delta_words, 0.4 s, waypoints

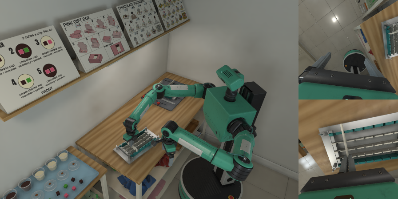R -105 1245 1139, 0 100 0, 71 0 70, 3. L 124 1010 843, 0 100 0, -25 0 97, 110. Base. Camera 1329, 1 59 81, 100 -2 0

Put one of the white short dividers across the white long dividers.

R right 2 down 18 near 2 ccw 1 close 3 L right 0 tipaway 0 B500500500
